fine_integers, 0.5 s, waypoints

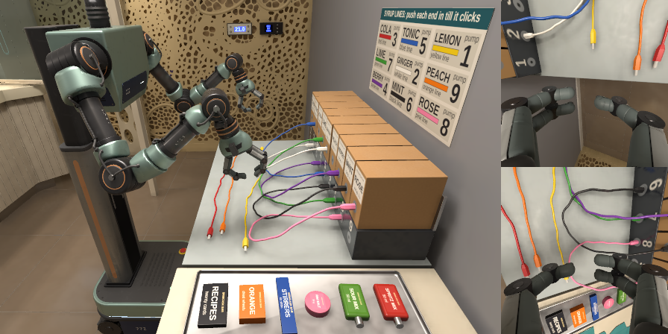R 542 -316 166, 36 7 -93, 93 -3 36, 24, tips 0 -21 129, 12 20 130, -12 20 130. L 543 310 167, 37 -6 -93, -92 9 -38, 25, tips 0 22 130, 12 -21 131, -12 -20 131. Base. Camera 571 -1048 592, -4 88 -47, 100 3 -3
54231,-31602,16649,20695,20319,4541,2437,0,-2115,12942,1151,2038,13049,-1151,2026,13029,54281,31008,16677,-19193,21294,-4337,2472,0,2152,12962,1151,-2052,13100,-1152,-2009,13087,0,0,0

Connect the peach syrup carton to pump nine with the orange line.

54207,-31595,16688,20690,20306,4603,2400,0,-2133,12994,1151,2074,13036,-1151,2034,13021,54265,30991,16721,-19150,21309,-4355,2463,0,2147,12972,1151,-2063,13110,-1152,-1999,13095,-7014,-3563,-2
